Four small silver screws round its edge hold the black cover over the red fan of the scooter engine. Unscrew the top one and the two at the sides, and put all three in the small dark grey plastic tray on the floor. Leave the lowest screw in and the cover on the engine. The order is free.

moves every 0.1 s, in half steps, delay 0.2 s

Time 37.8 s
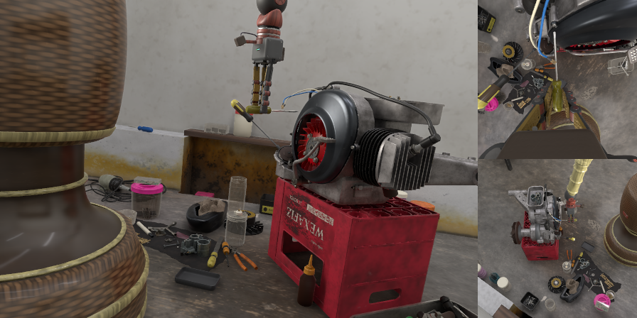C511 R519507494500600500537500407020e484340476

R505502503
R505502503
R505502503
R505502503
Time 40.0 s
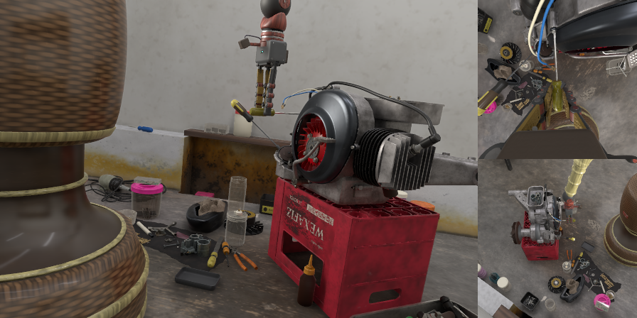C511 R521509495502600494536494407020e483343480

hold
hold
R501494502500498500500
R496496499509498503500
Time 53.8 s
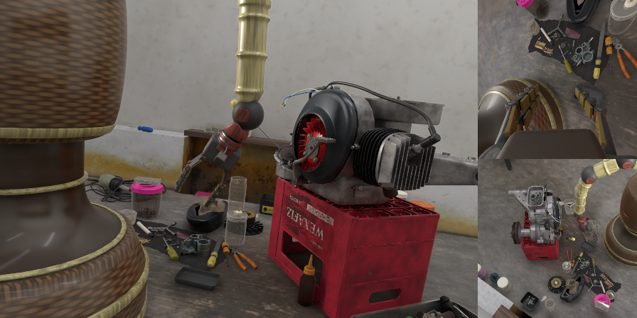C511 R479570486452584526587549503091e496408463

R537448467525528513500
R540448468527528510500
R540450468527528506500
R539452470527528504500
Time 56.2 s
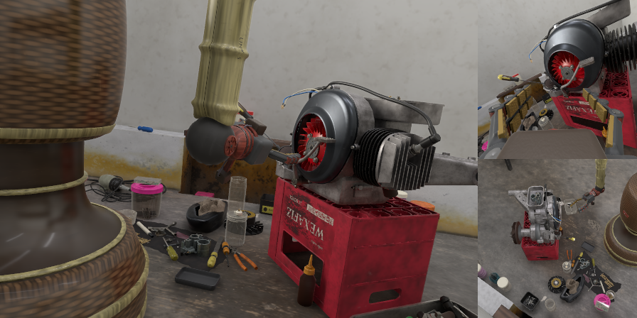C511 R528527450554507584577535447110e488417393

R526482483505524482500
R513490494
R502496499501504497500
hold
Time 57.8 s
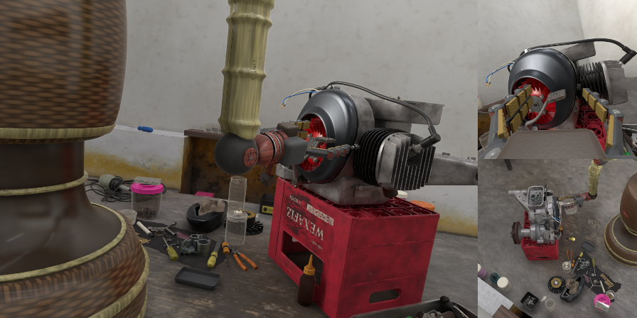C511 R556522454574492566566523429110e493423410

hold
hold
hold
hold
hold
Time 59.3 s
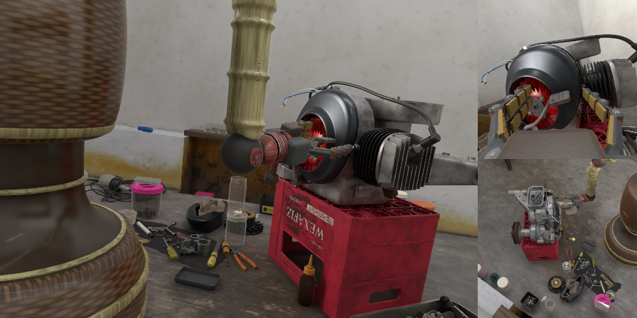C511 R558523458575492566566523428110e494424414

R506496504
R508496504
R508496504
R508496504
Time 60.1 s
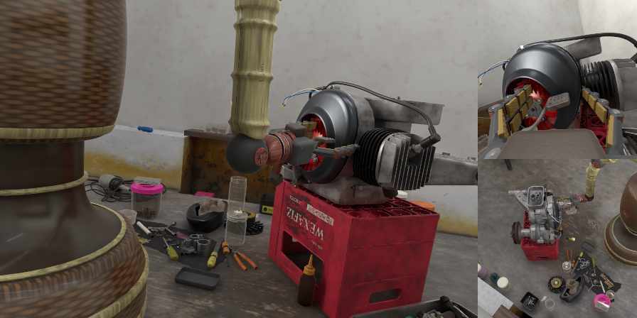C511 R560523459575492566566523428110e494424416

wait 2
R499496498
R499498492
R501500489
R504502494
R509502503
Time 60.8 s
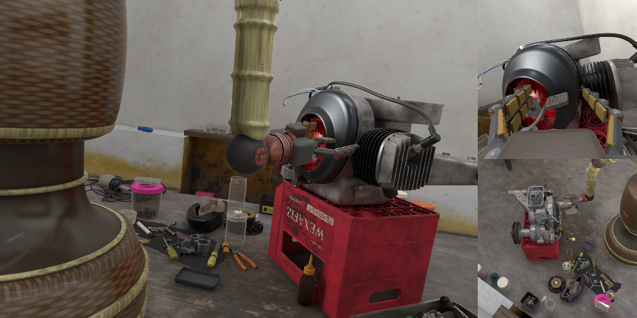C511 R560523458575492566566523428110e494425414

R504498511
R495492516
R494484513
R496478506
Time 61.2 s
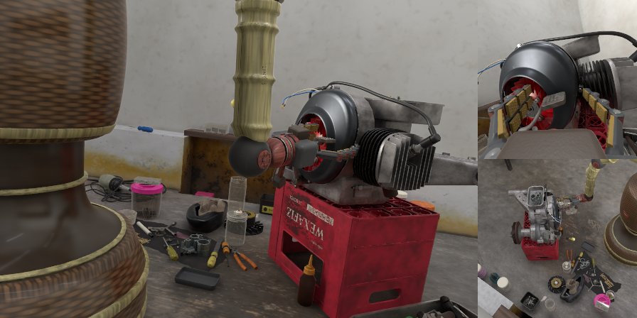C511 R561523459575492566565523428112e494425416

R497480503
hold
R496484506
hold
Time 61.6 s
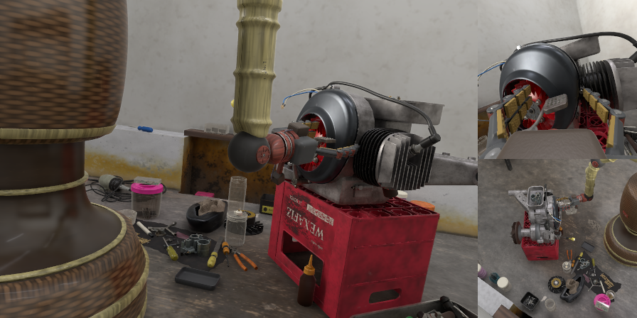C511 R562522459575493565565524428112e495423416

hold
hold
hold
R495480504
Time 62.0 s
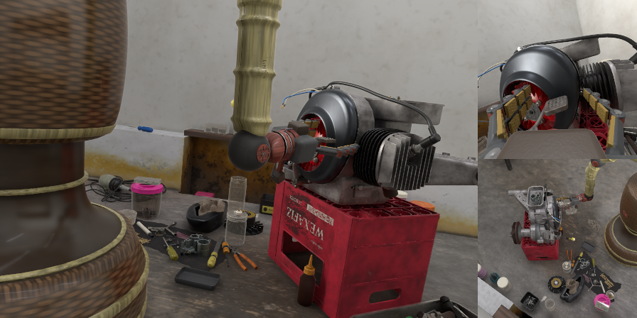C511 R562522459576493565565524428112e495422416

R496472501
R498476494
R501490489
R499510496
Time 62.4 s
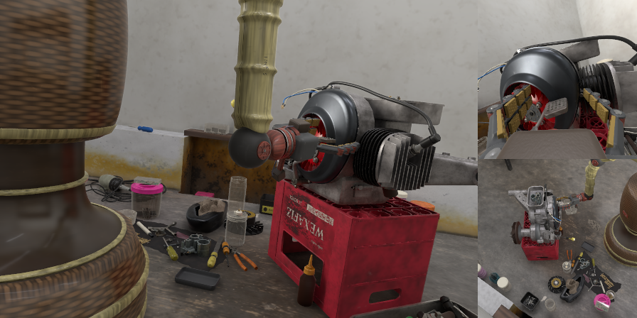C511 R562520458575493566565524428111e495420415

R497528505
R494520515
R495500516
R496486512
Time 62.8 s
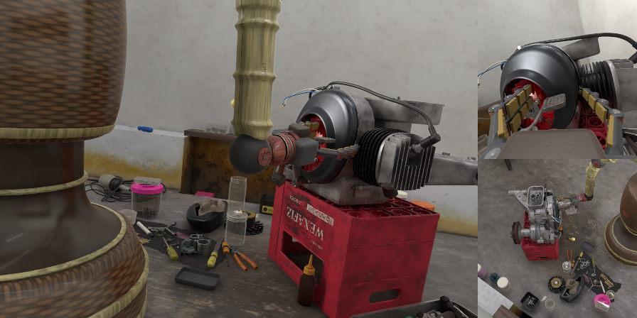C511 R561523459575492566566522428111e494425415

R496478506
R496468501
R497464499
R499472492
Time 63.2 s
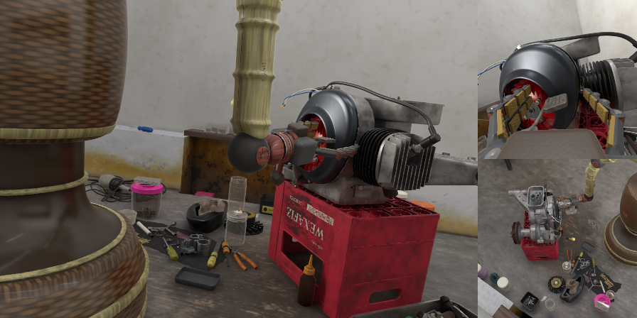C511 R562522459575493565565524428112e495422416

R499494490
R502518493
R499528504
R494518515
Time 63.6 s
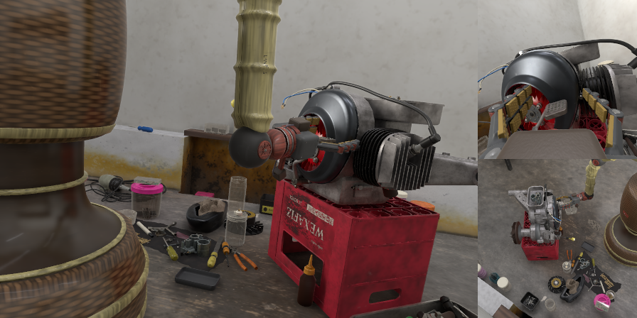C511 R562521457575492566566523428110e495423414

R493498517
R495484510
R496476506
R496468501
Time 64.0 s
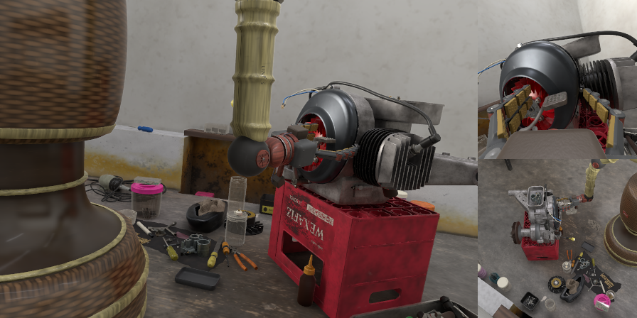C511 R561523459575492565565523428112e494425416

R497466499
R499474492
R501494491
R500518494
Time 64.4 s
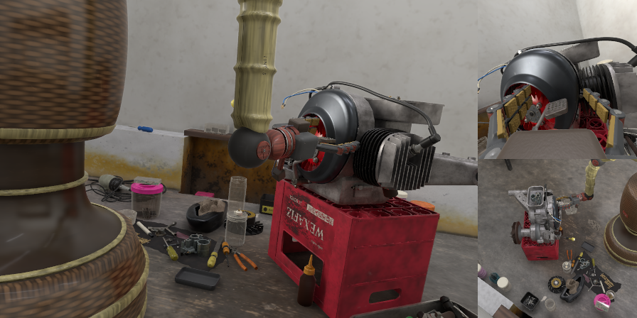C511 R562519458575492565565523428111e495421415

R499528504
R494518515
R493498517
R495484510
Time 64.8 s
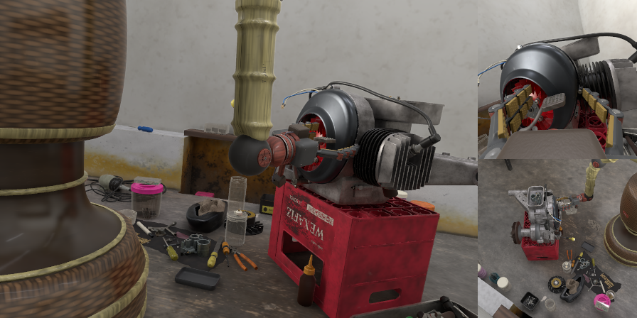C511 R561524459575492566566522428110e494426415

R495476504
R496468501
R498466501
R503478495
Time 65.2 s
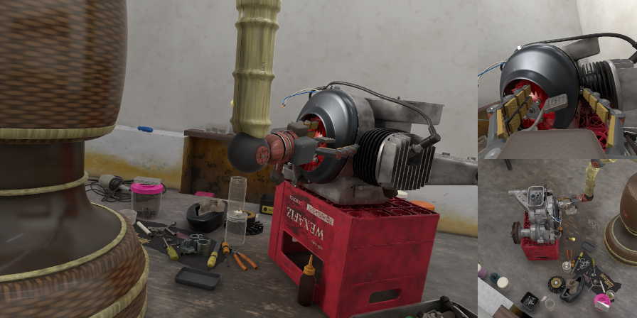C511 R561521458576492565565523428112e495422416

R505494490
R502518493
R497528505
R494518515
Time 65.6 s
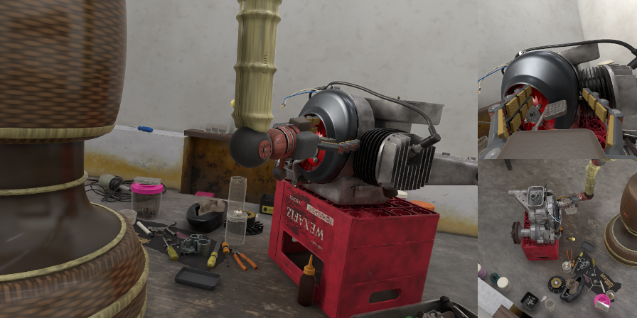C511 R562521457575492566566523428110e495423414

R493498517
R493484511
R496478506
R495478504
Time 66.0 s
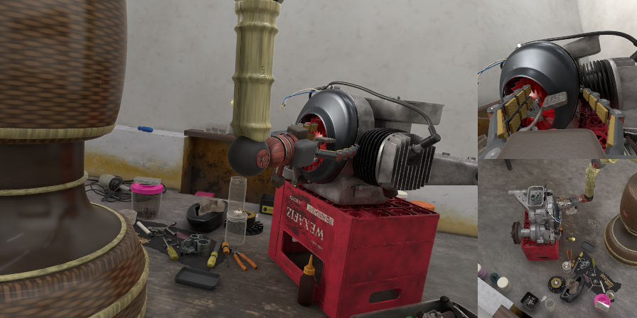C511 R561523459575492565565523428112e494425416

hold
hold
R498492507
R498492507
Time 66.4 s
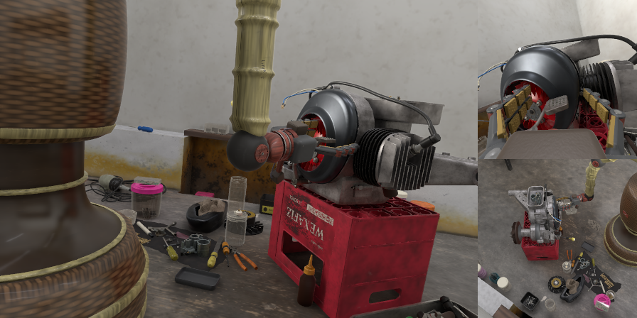C511 R561521459576492565565523427112e495423416

R500482506
R501474502
R504480494
R505492490
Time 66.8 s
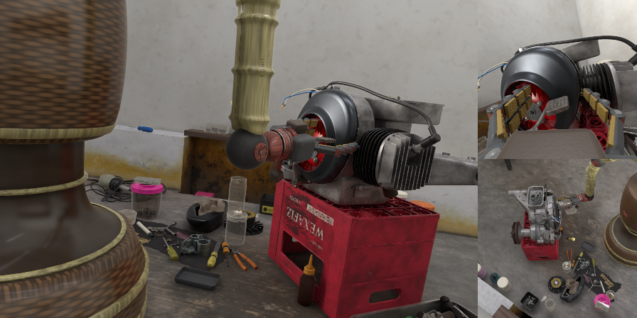C511 R561520458576493565564524427112e495421416

R503516495
R497528505
R496518512
R494498515
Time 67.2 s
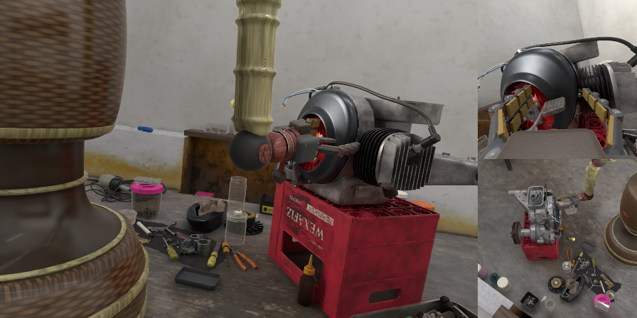C511 R561523458575492566566523428110e494425415

R494484508
R497478503
R497480503
hold
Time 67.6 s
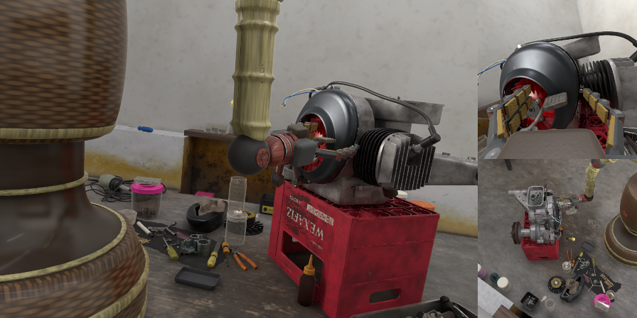C511 R561522459575492565565523428112e494424416

R497490505
hold
hold
hold
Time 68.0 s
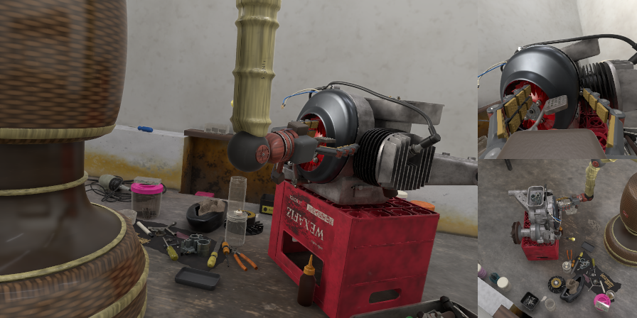C511 R561522459575492565565523428112e495423416

hold
R499482503
R499474498
R500478494
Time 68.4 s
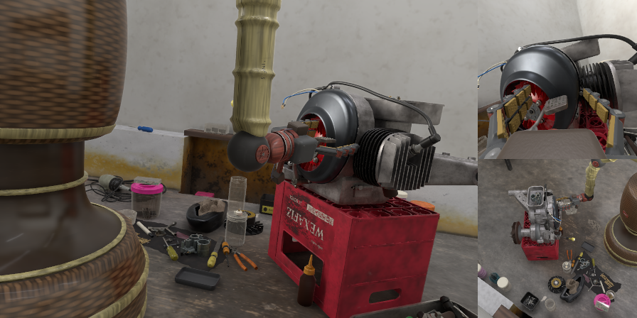C511 R561521459575493565565523428112e495422416

R501488491
R499516496
R497528505
R496520512
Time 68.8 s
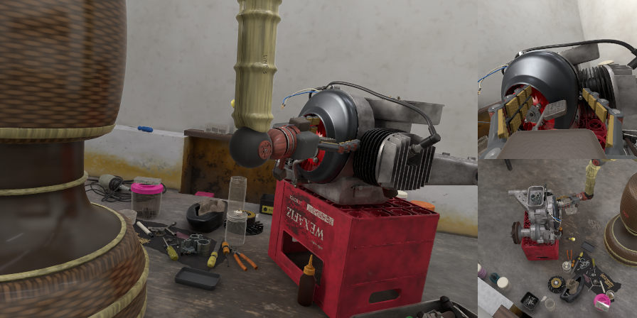C511 R562521457575492566566523428110e494423414

R496498512
R496484508
R497478503
R496480501
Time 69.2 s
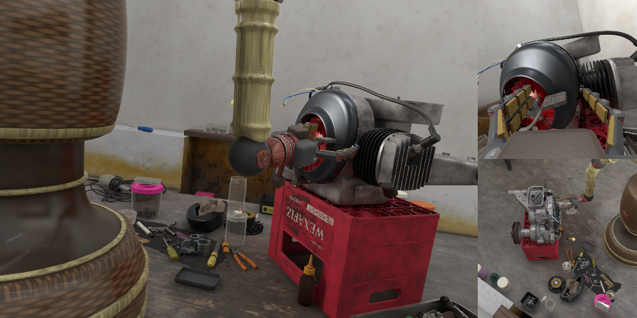C511 R561523459575492566566523428111e494425416

hold
hold
hold
hold
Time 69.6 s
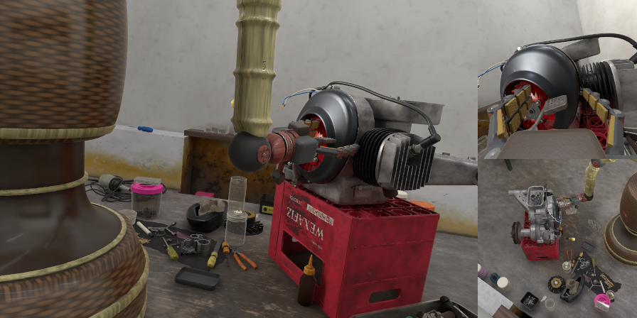C511 R562522459575492566565523428112e495423416

R496482501
R497474497
R500480494
R502496493
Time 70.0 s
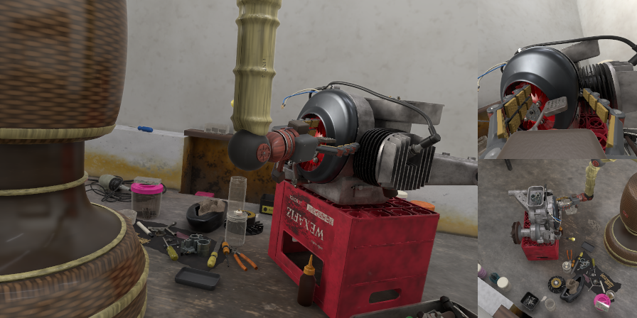C511 R561520458575492566565523428111e495421415

R499518496
R497528505
R496518512
R496498512
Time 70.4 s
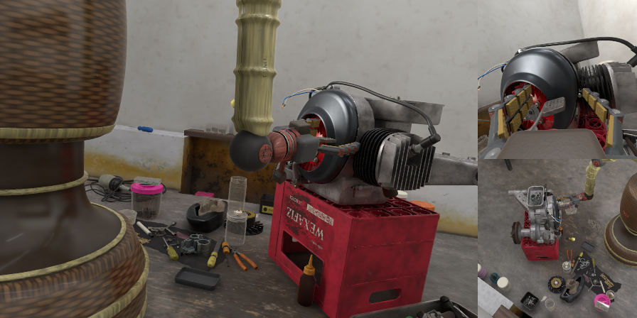C511 R561523458574492566566523428110e494425415

R496484506
R496478501
hold
R499488503
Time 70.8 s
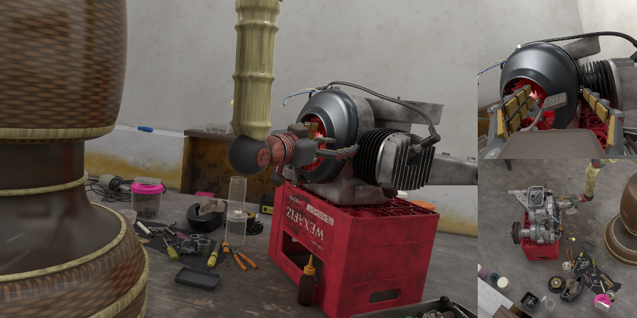C511 R561522459575492566565523428111e494424415

hold
hold
R498482501
R499474498
R502476493
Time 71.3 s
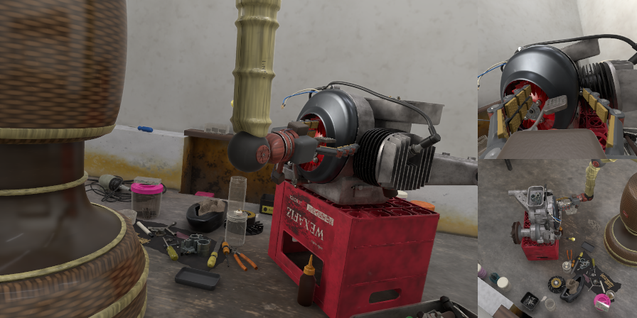C511 R561522458575492565565523428111e494423415

R500494494
R499518498
R497528505
R495518510
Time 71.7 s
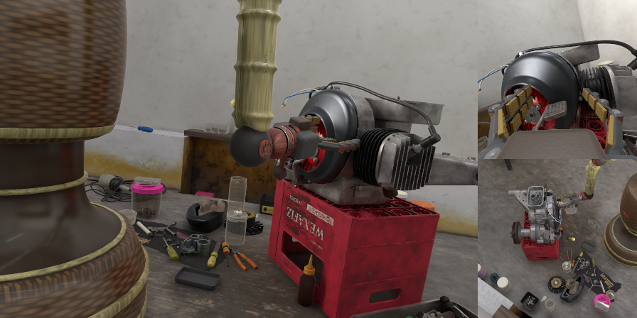C511 R562520457575492566566523428110e494423414

R495500510
R497486505
R498478501
R498480501
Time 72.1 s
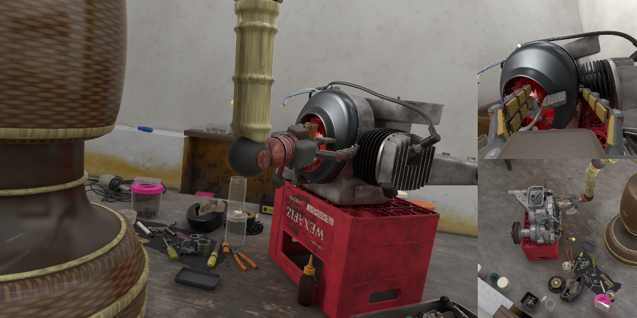C511 R561524459575492566566523428111e494425416

hold
hold
hold
hold
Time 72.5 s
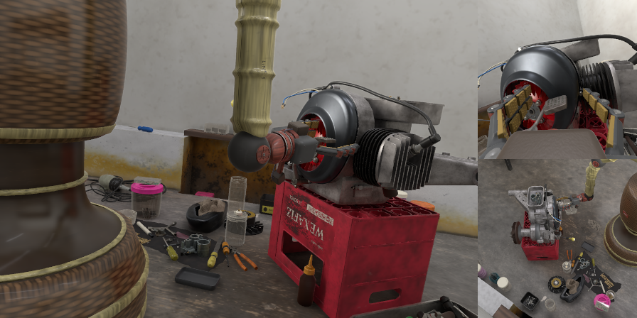C511 R561522458575492566565523428111e494423415

R498482501
R499474498
R500480494
R500496494
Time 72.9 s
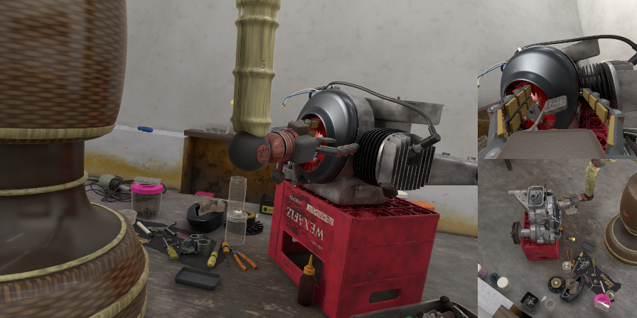C511 R561520458575492565565523428111e495421415

R499518498
R497528505
R495518510
R495500510
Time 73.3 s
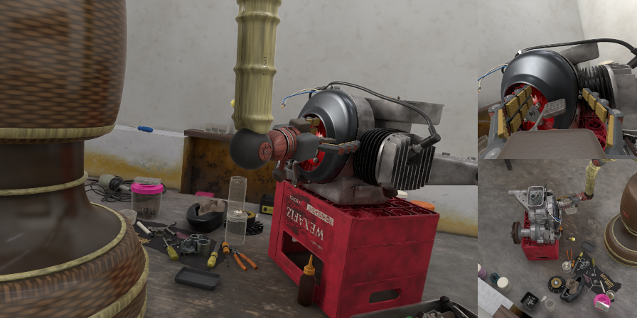C511 R562522458575492566566523428110e494425415

R497484505
R499478503
R498480501
hold
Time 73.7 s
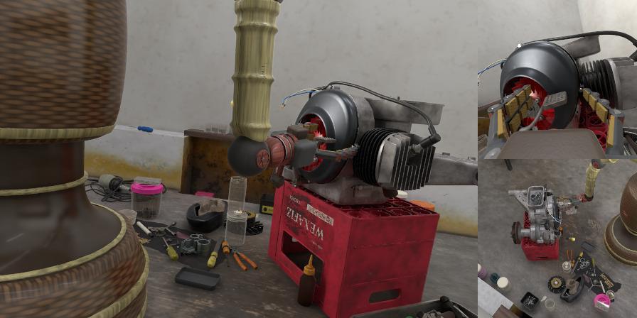C511 R561523459575492566565523428111e494424415

hold
hold
R498482501
R499474498
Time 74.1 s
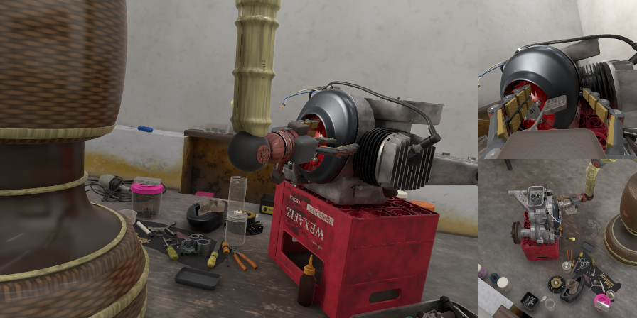C511 R561522458575492566565523428111e494423415

R501480496
R502496493
R501518496
R497528505
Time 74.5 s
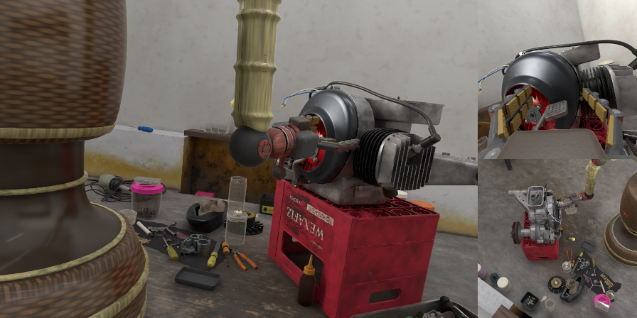C511 R562519457575492566566523428110e495421414

R496518512
R496500512
R497484505
R498478501
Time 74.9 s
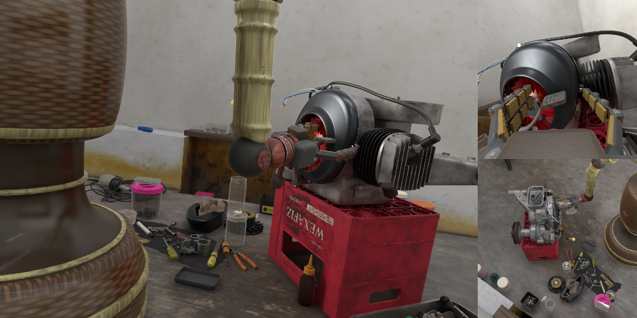C511 R561524459575492566566523428110e494426415

R497480499
R496486501
hold
hold
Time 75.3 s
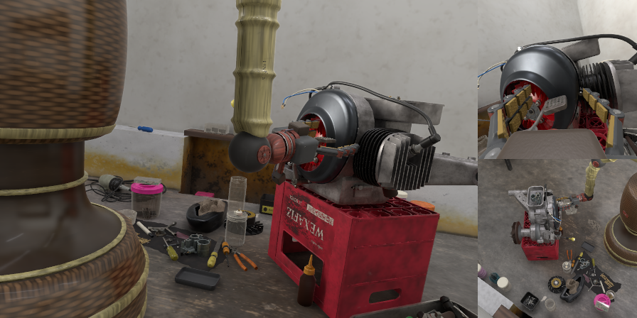C511 R562522458575492566566523428111e494423415

R496484499
R497476497
R498478492
R499488490
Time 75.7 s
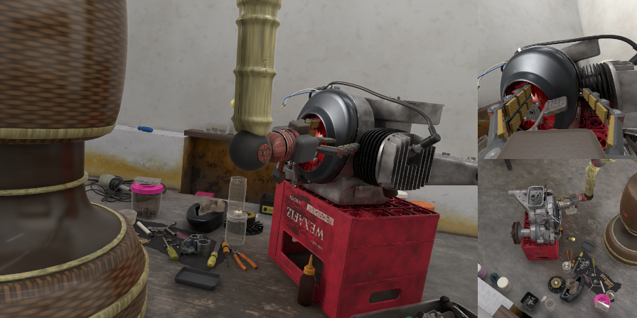C511 R562521458575493566566524428111e495422415

R497510497
R497530505
R497520511
R496500512
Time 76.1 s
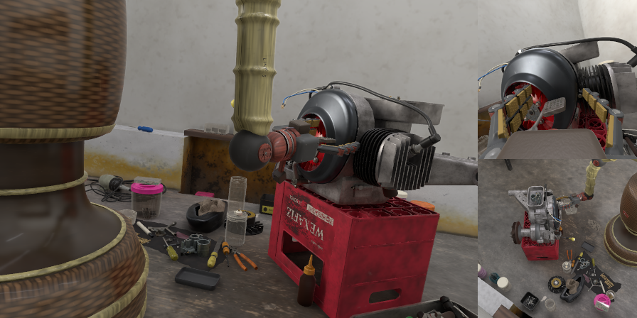C511 R561523458574492566566523429110e494425415

R497484505
R498478501
R496480499
hold
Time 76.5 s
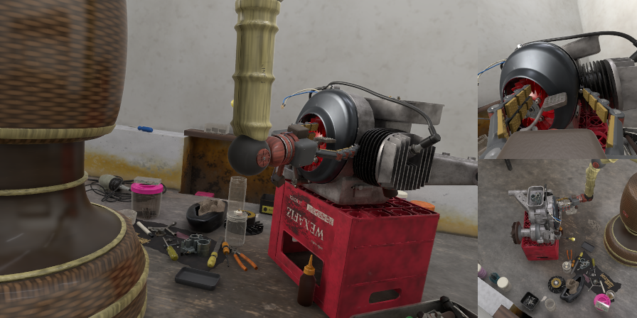C511 R562522459575492566566523428111e494424416

hold
hold
R496484499
R497476497
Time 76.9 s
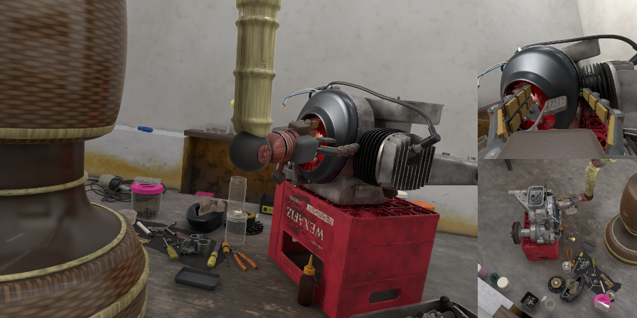C511 R562522459575492566566523428111e494423415

R498478492
R499490490
R499516496
R497530505
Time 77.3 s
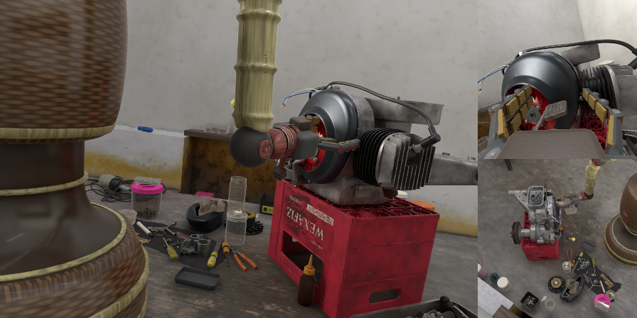C511 R561519457575492566566523428110e494421414

R496520512
R496500512
R497484505
R498478501
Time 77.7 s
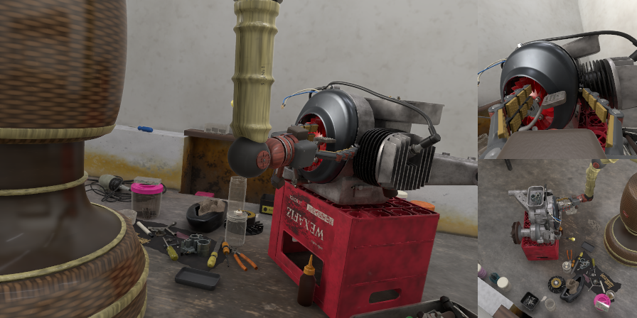C511 R561524459575492566566523428111e494426416

R498480501
R496486501
hold
hold
